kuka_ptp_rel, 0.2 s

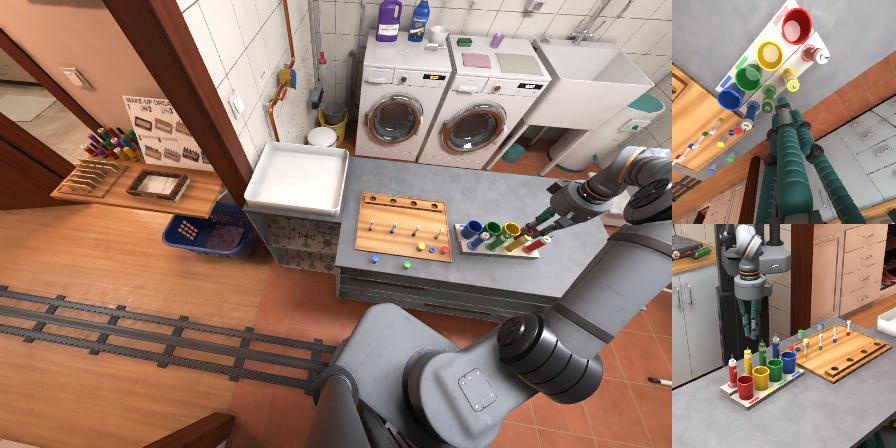R joints 31 -26 46 74 -19 70 -55, 646 -119 190, 1 0 -100, 50 -86 0, 21. Torso joints 822. Base. Camera -6 207 839, 41 29 -87, 57 -82 0

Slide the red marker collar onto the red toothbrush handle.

PTP_REL {A1 -2.47, A2 7.52, A3 7.62, A4 -14.89, A5 -2.97, A6 8.93, A7 -8.18}
GRIP(17.4)
